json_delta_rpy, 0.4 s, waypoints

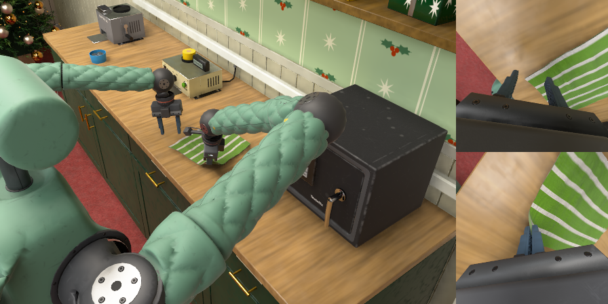R 751 238 38, 14 26 -96, 73 62 27, 3. L 771 462 59, -3 -12 -99, 65 -76 7, 55. Camera -107 -620 983, 60 53 -60, 66 -75 -1

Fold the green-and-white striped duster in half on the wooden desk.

{"right": {"position": {"x": 0.0, "y": -0.1, "z": 0.4}, "grip": 0.02}, "left": {"position": {"x": -5.3, "y": -6.5, "z": -6.4}, "rotation": {"roll": -0.1, "pitch": 0.0, "yaw": 1.5}}}
